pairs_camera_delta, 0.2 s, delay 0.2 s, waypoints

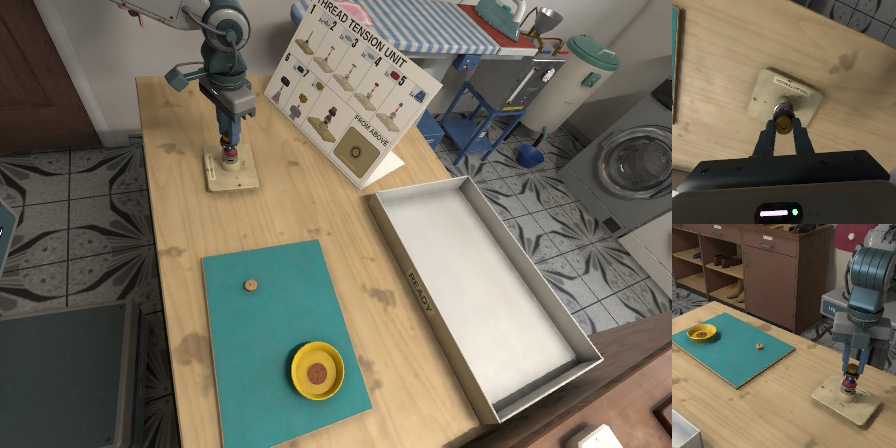R -224 -191 668, -22 55 81, -70 -67 25, 23. Camera 598, 23 -55 -81

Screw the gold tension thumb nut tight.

position x=+0 y=+0 z=+0 rotation rx=-1.2 ry=+2.8 rz=+4.1 grip=-10
